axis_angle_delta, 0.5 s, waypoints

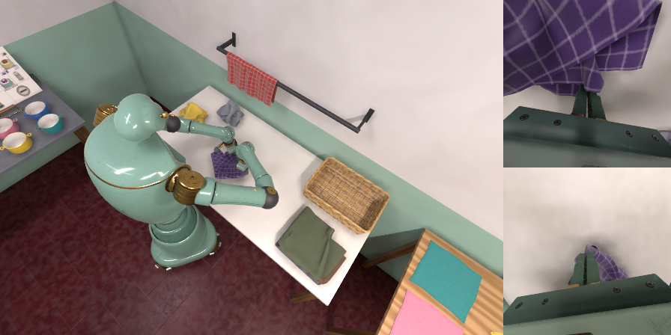R 421 -219 105, 9 1 -100, -98 -17 -9, 2. L 493 -46 15, 13 -5 -99, 43 90 0, 5. Base. Camera -135 -633 1288, 43 29 -86, 64 -77 6

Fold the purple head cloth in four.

right position: 0.1 0.0 0.4; gripper: 0.2
left position: 0.0 0.1 0.6; rotation: 0.17 0.44 0.88 1.6; gripper: 0.0
